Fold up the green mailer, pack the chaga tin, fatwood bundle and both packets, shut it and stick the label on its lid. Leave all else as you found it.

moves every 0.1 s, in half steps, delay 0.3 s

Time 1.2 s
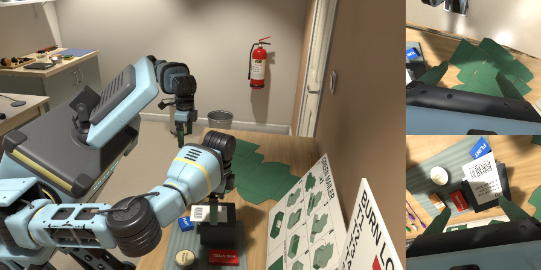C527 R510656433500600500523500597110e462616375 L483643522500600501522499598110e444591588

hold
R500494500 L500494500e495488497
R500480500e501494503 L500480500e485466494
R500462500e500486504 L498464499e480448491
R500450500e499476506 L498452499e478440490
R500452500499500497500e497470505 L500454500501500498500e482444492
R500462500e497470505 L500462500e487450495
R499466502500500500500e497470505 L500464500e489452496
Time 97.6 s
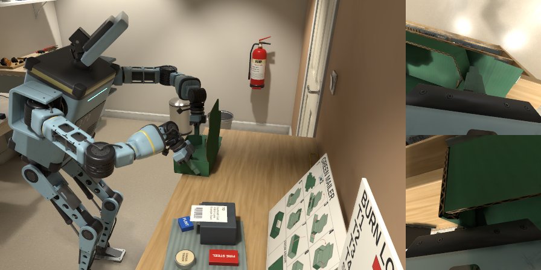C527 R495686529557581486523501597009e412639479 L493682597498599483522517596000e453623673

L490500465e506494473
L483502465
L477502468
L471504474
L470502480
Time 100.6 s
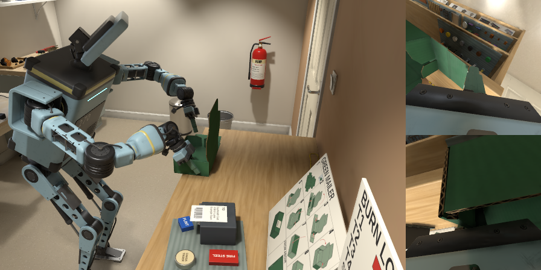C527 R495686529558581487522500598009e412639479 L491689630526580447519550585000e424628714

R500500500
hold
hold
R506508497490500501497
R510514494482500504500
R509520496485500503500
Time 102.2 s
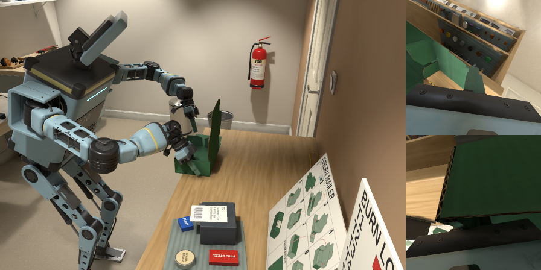C527 R496686528555581478521513597021e415637483 L491688630527580447519550585000e424628714

R506498501509502492500 L505552499
L503530499e507506492
R502500501 L502510501
hold
hold
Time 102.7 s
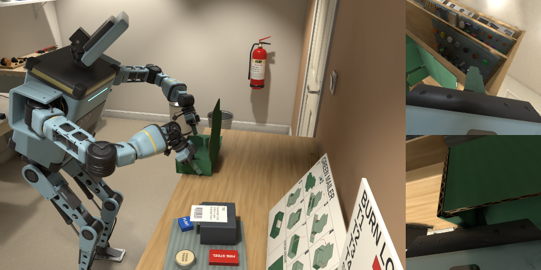C527 R497686529557581487521500598009e413639480 L492700630527581447518550585000e426632711

L500492488
L500484475
L499488469
L498492471
L498478483497500501500
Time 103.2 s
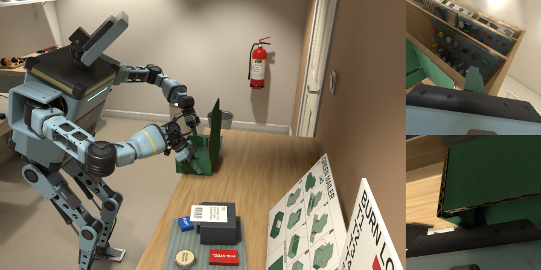C527 R497685529558580487521501598009e413639480 L492701629527580447518550585000e426632711

L500456496495500501500
L500444500493500501500
L503440495489498499500
L523438481490496497500
L546438468491496495500e524486482
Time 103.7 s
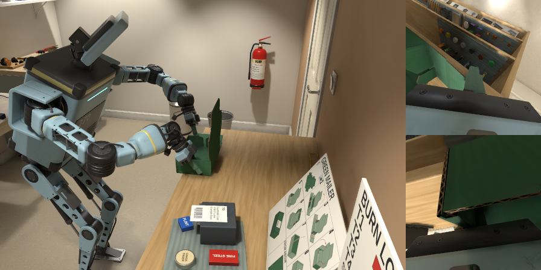C527 R497686529558580487522500598009e413639480 L492694623527580446518551584000e428631710

L557442456495496493500e540484465
L561446450500496491500
L561448441508494491500
L556452433511494488500
L530456427514496487500
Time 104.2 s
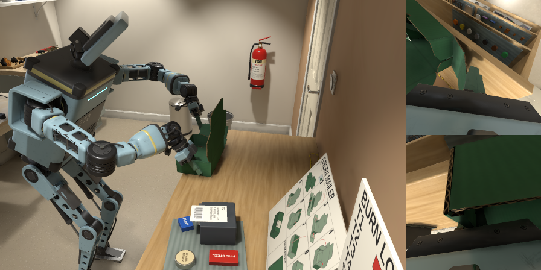C527 R498685528557581485525500597010e413639481 L500677617531574441517557581000e432627707

L501464422515496486500
L487474421515494486500
L488484429514494487500
L494494453509496492500
L498498483
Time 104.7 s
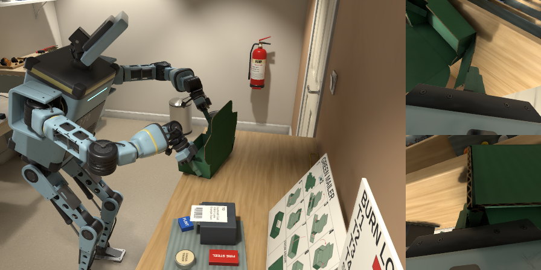C527 R497686526554582481528504596015e414638482 L510663601543576451520545587000e444622693

hold
hold
L509510484503502495520e507494488
L516520472505504491540e512498475
L512526475505502496540e510512474
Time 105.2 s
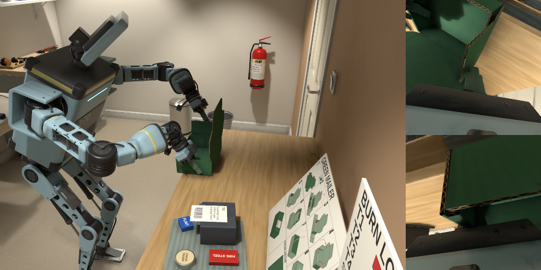C527 R497685529557581486523501597009e413639481 L508661591550576458519537591000e449621685

L506530481501500498534e507516479
L504536477
L502538469
L502536476
L500532488503500499500
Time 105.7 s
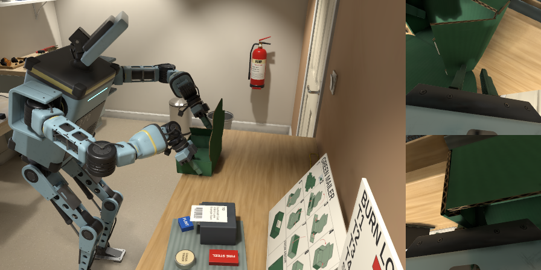C527 R497686528557581486524500597009e413639481 L510666587552575460522534591040e451622680

L499534497513500498500
L500540500526500494503
L500542500536500493500
L501540503539498492493
L501534507537498491500e511488456
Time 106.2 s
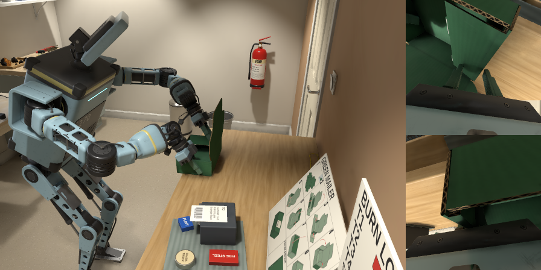C527 R497685529557581486522501597009e413639480 L511674582553576462523530592045e452626674

L502524513534500492484
L504512514529500494500
L505506512524500495487
L505504512
L506504517507498499490
